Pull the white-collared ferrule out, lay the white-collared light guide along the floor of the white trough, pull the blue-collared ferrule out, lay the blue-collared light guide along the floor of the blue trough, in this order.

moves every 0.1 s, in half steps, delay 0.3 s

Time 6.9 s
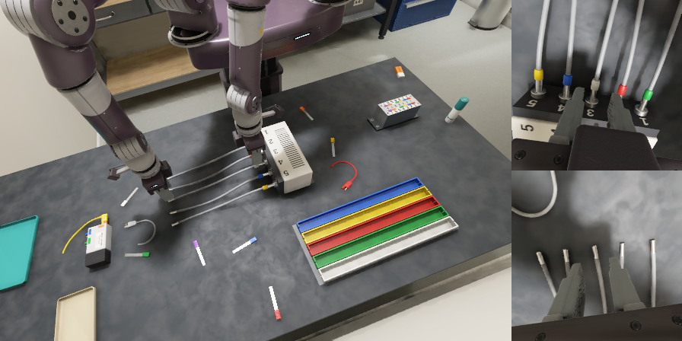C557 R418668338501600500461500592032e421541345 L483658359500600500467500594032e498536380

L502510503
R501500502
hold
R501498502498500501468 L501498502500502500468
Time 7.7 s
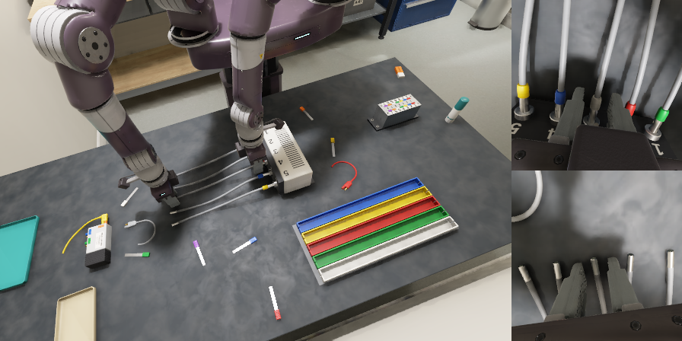C557 R418677338500600500461501592007e422550346 L483668359500600500468500595011e497545378

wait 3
R503498505
hold
hold
R497492502 L494498501
R491488501 L487498498
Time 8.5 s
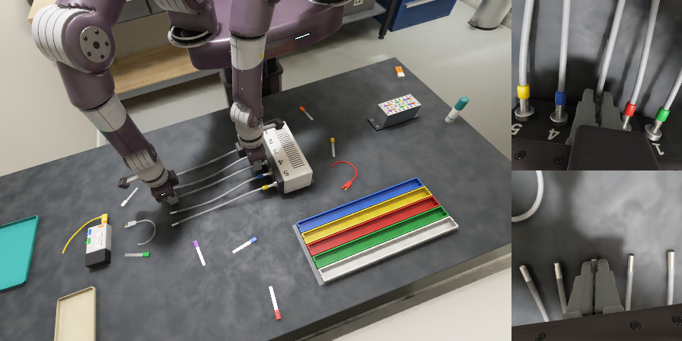C557 R418678338500600500461501592006e422550347 L483668359500600500468500595010e497545378

R487486498 L481498495
R485486498 L475498494
R479484496 L475498494
R478482495 L475498494
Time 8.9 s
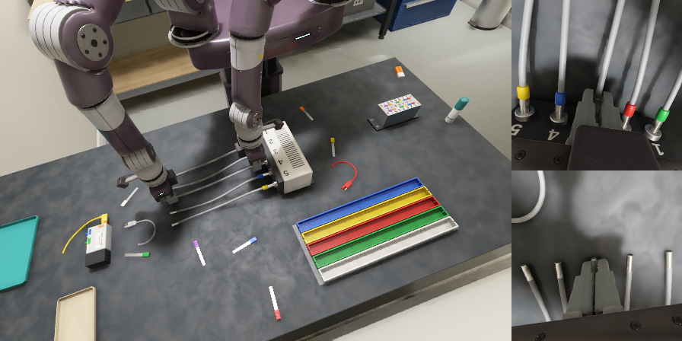C557 R417676338500600499461501592006e421549346 L483668359501600500468500595010e496545378

R481484495 L481498495
R485486498 L485498495
R494490501 L492498498
hold
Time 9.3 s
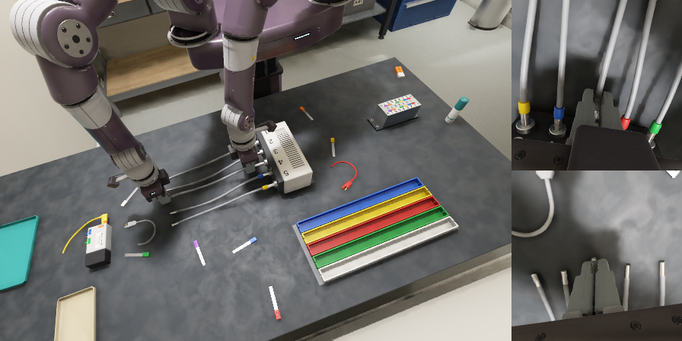C557 R413673336501600499461501592006e417546345 L477668357501600500468500595010e494547379

hold
R502478503 L501482502
R502456503 L501462502
R503440505 L502450503
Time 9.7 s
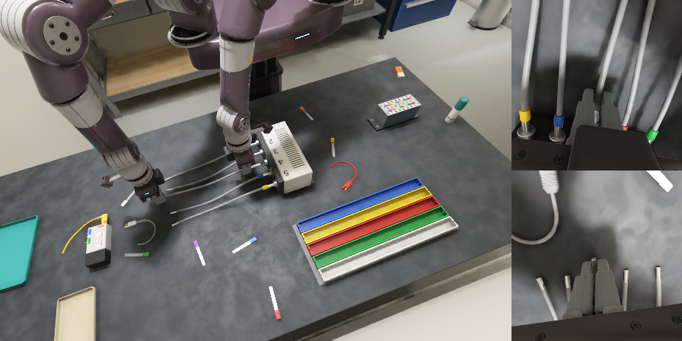C557 R410671335500600500461501592006e415544344 L475668356500600500468500595010e493548379

R503432505 L502444503
R514434503 L511442498
R546444488500502500500 L542450484498498501500
R576458472497502502500 L573464469496498500500
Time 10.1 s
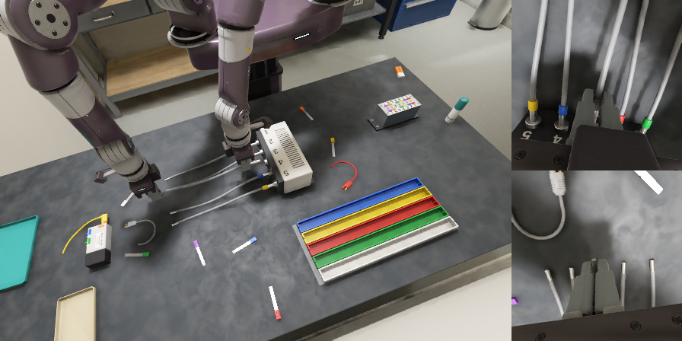C557 R410661335500600499461501592006e415532344 L475660356500600500468500595010e495538381

R596478464494502501500 L592482462493500500500
R603494462490502499500 L600494460493500500500
R603500462489502497500 L600498460492500498500
R601500461489502497500 L597498459489500497500
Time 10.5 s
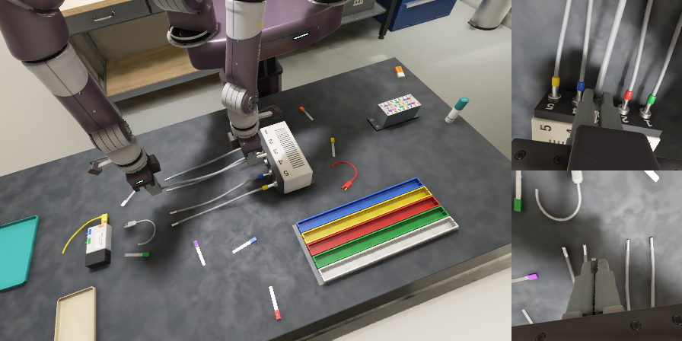C557 R418650331499600498462501592006e424523342 L483651352499600498467502594010e501531379

R601498459490502495500 L597498459489500497500
R603498458489500493500 L600498457489500497500
R603500458489500493500 L602500456490500495500
R603498458488502491500 L602500456490498495500
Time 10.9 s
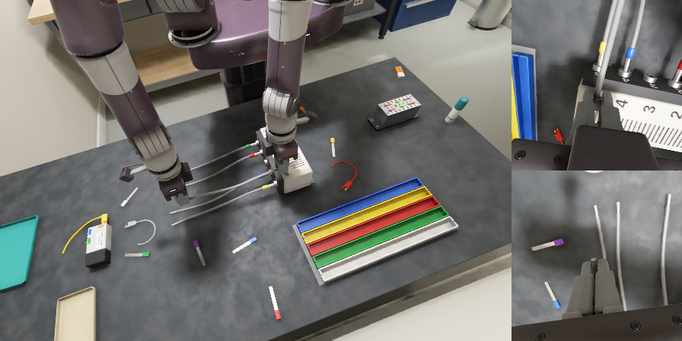C557 R440650321498600491463507593006e443524342 L505650343499600492467508594010e515529374

R604498459489500490500 L600498457490498495500
R604498459489500490500 L600496457489500493500
R604498459490502492500 L602498456489500493500
R602498460492500491500 L603500458489498493500
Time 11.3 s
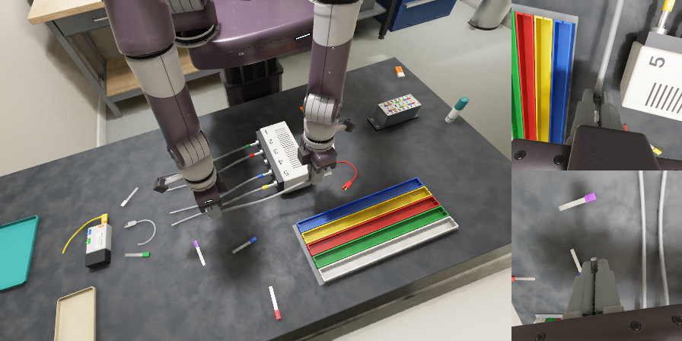C557 R462650311502599483465516592006e459526341 L527650333501599485467515593010e530530370

R601502459493500493500 L602500456490498492500
R600508457491500494500 L600504457491498494500
R599514458492500495500 L600512457492498495500
R598518461495500496500 L599518458495500496500
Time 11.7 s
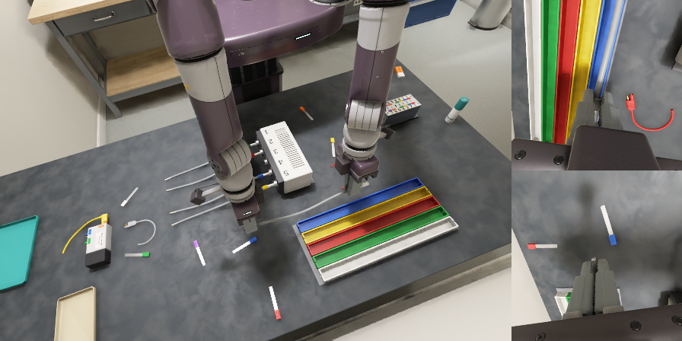C557 R485649301507597477466524591006e473528339 L549650323506597477467524592010e544532368

R596524462 L597524459496500498500
R595526463496500498500 L593526461494500499500
R588526464495502496500 L588526464
R577522469 L579522468496500498500
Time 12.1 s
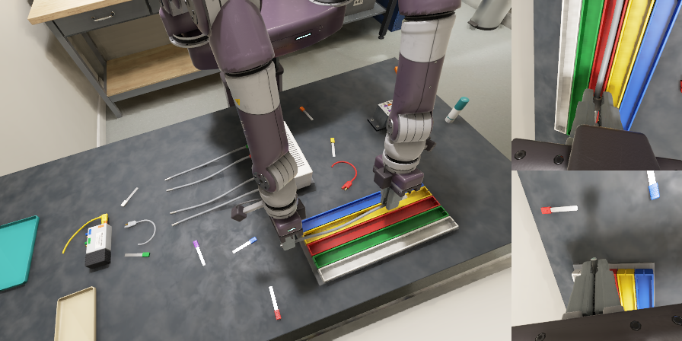C557 R506653291509596473467529590006e486537339 L571653314509596473468528590010e557538365

R556516477 L558516476
R537510487 L534508486
R514504496 L514502496
hold
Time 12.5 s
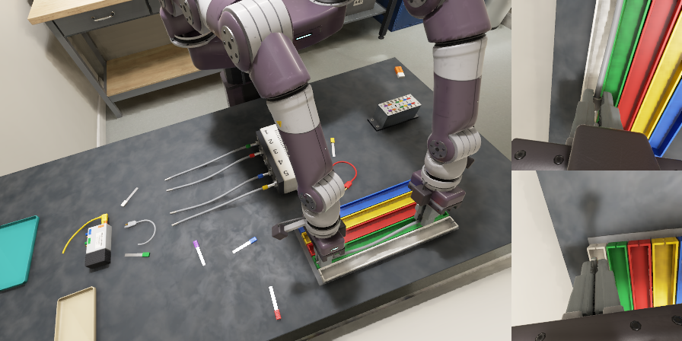C557 R527659282510595471468530590006e495555341 L592659305510595471468530590010e570554366

R498498501
R498498501
hold
hold
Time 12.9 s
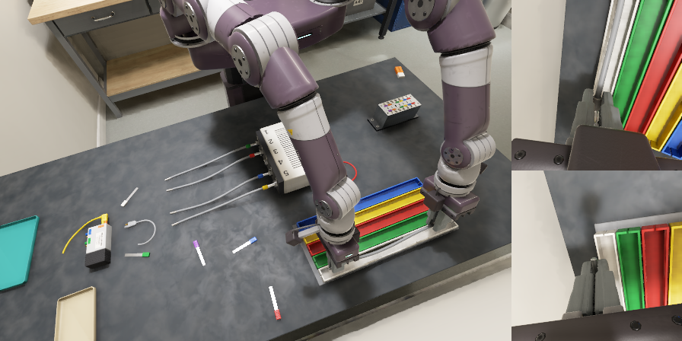C557 R531661281511595470468531590006e496558341 L595660303510595471468531589010e571556366

hold
R497498502 L494498501
R495498503
hold
hold
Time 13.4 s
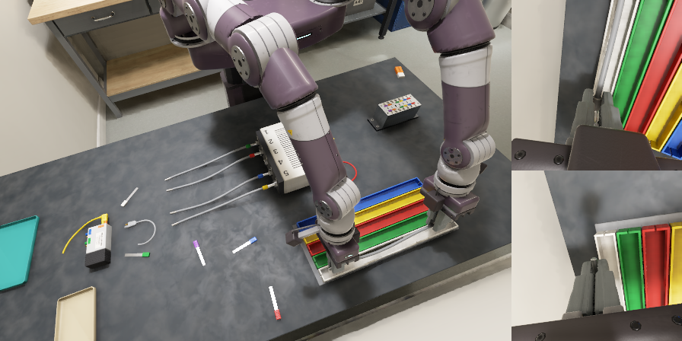C557 R531661281511595471468531590006e496558341 L595660303510595471468531589010e571556366

R506512506 L507510503
R512526509 L515522505497500499500
R511530507497498499500 L512526504
R508526505 L508524505
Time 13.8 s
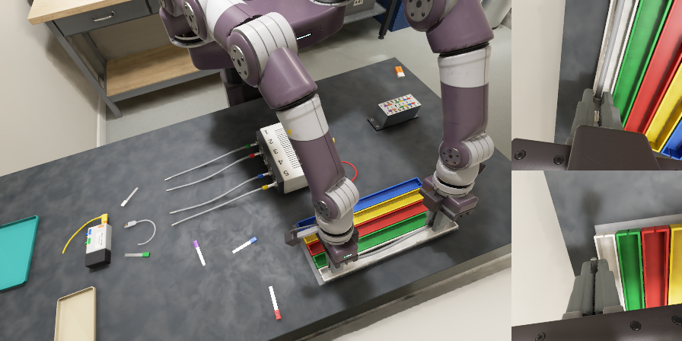C557 R530661281511595470468531590006e496558341 L595660303510595471468531590010e571556366

R503522505 L502522503
R502518503500500500510 L500518504500500500510
R499510503 L499508503
hold
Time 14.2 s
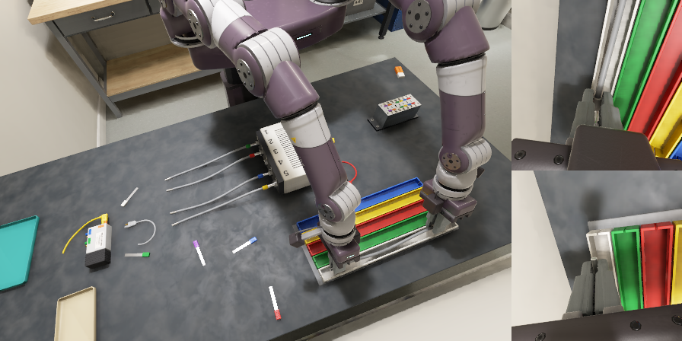C557 R533667282511595470468532589006e497566343 L598666304510595470468532589010e572562367

L498498501
hold
R499498503
hold
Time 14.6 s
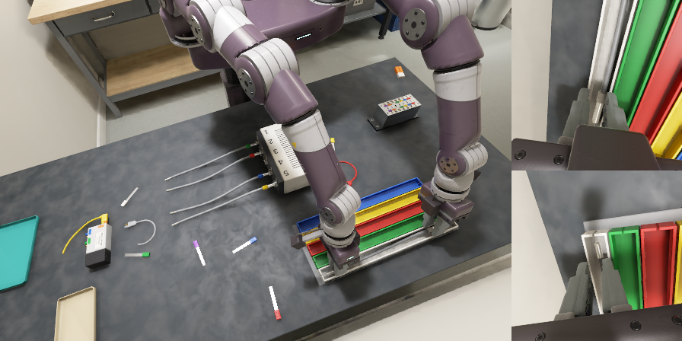C557 R533670282510595470468532589016e497570343 L598669304510595470468532589020e572565367

hold
R497498502
hold
hold
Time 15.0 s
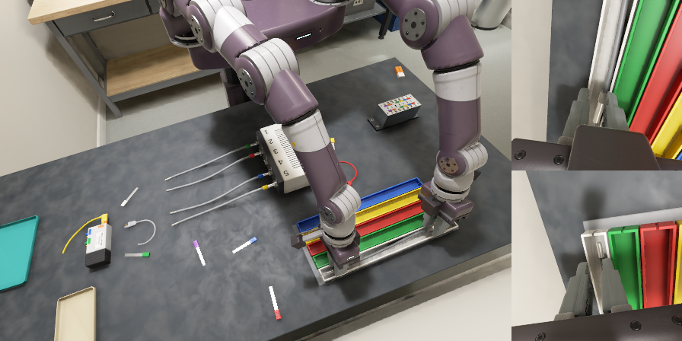C557 R534670282510595470468532589016e497570343 L598669304510595470468532589020e572565367

hold
hold
R499476503 L498478501
R493454504500500500516 L495456503500500500511
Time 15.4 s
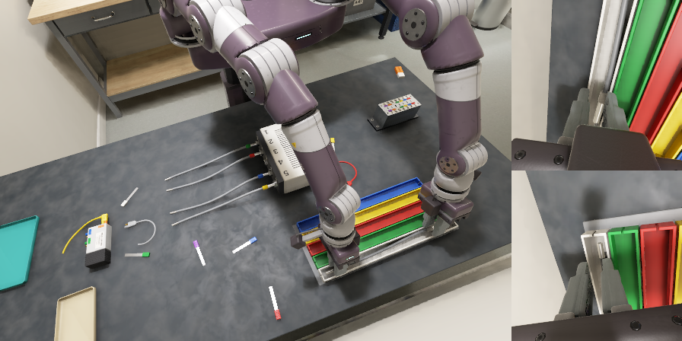C557 R533670282510595470468532589016e497570343 L598669304510595470468532589020e572565367

R471440513502500499500 L471440513503500501500
R442438524504502500500 L442434524506500501500
R417452533507502503500 L418446534506500501500
R402472539509502504500 L402464539508500502500
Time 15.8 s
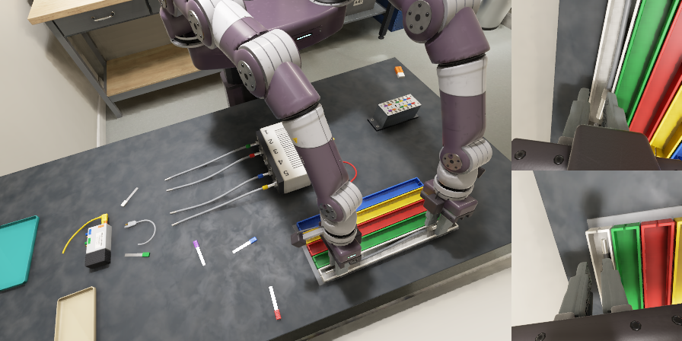C557 R533666282511595470468532589022e497563342 L598664304510595470468532589026e572560367

R394488542509502504500 L397478542509500504500
R394496542509502504500 L396488541509500504500
R394498542509502504500 L395492544509500504500
R394500542509500504500 L395492544510500505500
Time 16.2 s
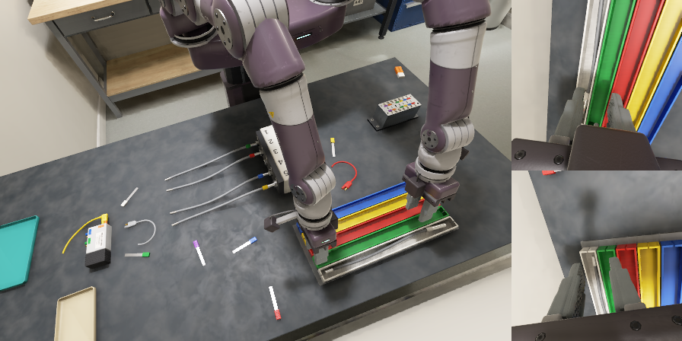C557 R517655289510596474469528591032e491543340 L582653310510596473468528590031e564542366

R395500544510500505500 L394492545510500505500
R395500544509502506500 L395494546509500506500
R393500543508502505500 L396494545509502506500
R393500543508502505500 L396494545510502505500
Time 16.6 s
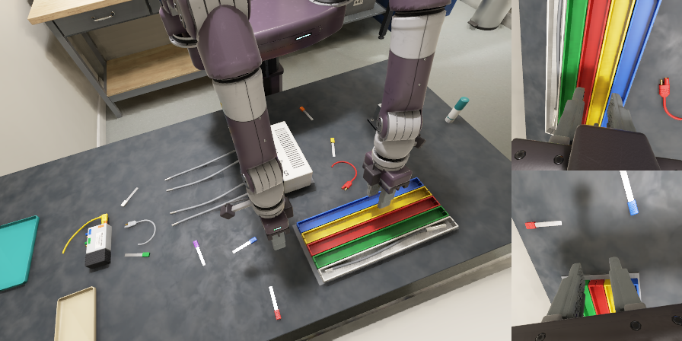C557 R494655298508598480469522592032e479535337 L559651319507598479467522592031e550535366

R391500544509502504500 L394492545510500505500
R390500547509502504500 L396492545510500505500
R391500548509502504500 L396492545509500504500
R391500548509502504500 L396492545509500504500
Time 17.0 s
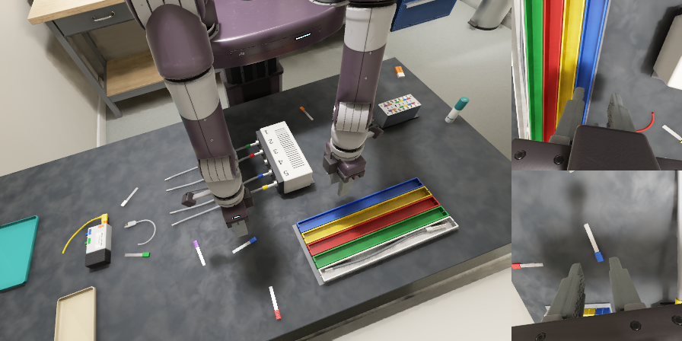C557 R472655306503599485469515594032e466531335 L536650328503599486467515593031e536530367

R391502548510502501500 L398492544509500504500
R393500547510502501500 L400494543509500504500
R399498546507500500500 L403494541508500502500
R409498542507500500500 L409492540507500500500
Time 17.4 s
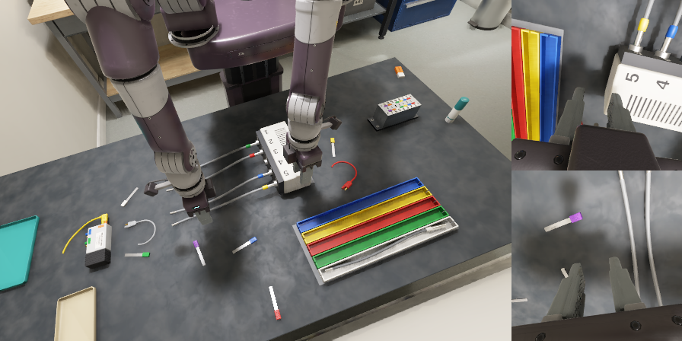C557 R446655316500600493471507595032e445529336 L510648339501600493466507594031e517528372

R431500533 L432494530506500501500
R454500524503502501500 L456496520
R479498511 L480498510
hold
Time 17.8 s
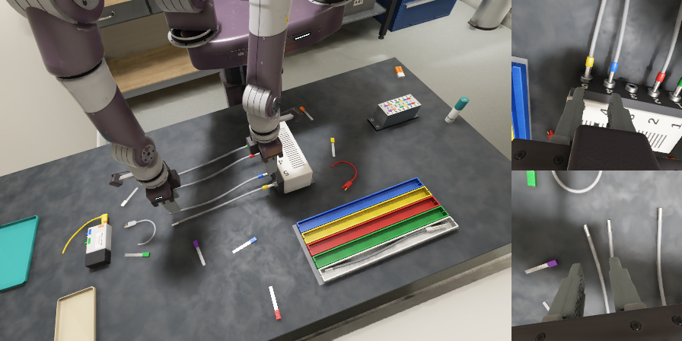C557 R427655324500600498471502596032e431528339 L491647346501600498466502594031e507528376

R501498502
hold
hold
hold
